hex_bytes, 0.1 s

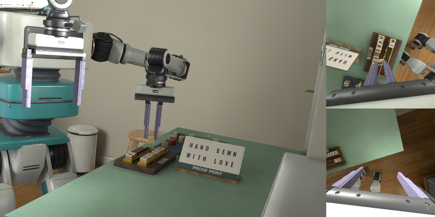R -262 191 1004, 0 100 0, -73 0 -68, 128. L -5 324 1295, 1 100 0, -100 1 -5, 21. Base. Camera 418, 2 17 98, 99 -11 0

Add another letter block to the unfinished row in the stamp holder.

80080080080080080000088687981D805802954FFF800800800
